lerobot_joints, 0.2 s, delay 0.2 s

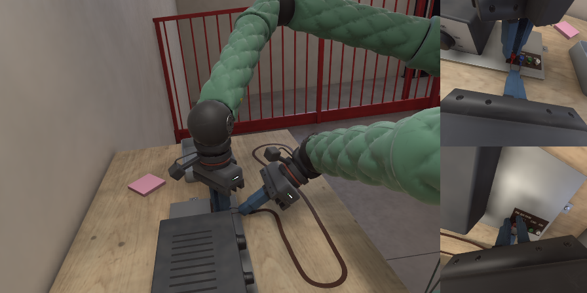R joints -64 146 56 100 -72 68 27, 801 -149 32, 0 1 -100, 49 -87 -1, 13. L joints 105 11 -116 114 -143 76 113, 746 -156 17, 82 -10 -57, -12 -99 0, 0. Torso joints 539. Camera 874 382 456, -14 -88 -44, -97 21 -11
{"right_j1.pos": -64.4, "right_j2.pos": 146.0, "right_j3.pos": 55.8, "right_j4.pos": 100.1, "right_j5.pos": -71.7, "right_j6.pos": 67.9, "right_j7.pos": 26.9, "right_grip.pos": 12, "left_j1.pos": 105.3, "left_j2.pos": 11.1, "left_j3.pos": -116.1, "left_j4.pos": 113.9, "left_j5.pos": -143.1, "left_j6.pos": 76.2, "left_j7.pos": 113.1, "left_grip.pos": 0, "t1.pos": 538.7}

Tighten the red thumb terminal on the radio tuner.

{"right_j1.pos": -65.7, "right_j2.pos": 145.4, "right_j3.pos": 57.8, "right_j4.pos": 100.7, "right_j5.pos": -73.1, "right_j6.pos": 69.6, "right_j7.pos": -21.7, "right_grip.pos": 12, "left_j1.pos": 105.3, "left_j2.pos": 11.1, "left_j3.pos": -116.1, "left_j4.pos": 113.9, "left_j5.pos": -143.1, "left_j6.pos": 76.2, "left_j7.pos": 113.1, "left_grip.pos": 0, "t1.pos": 538.7}
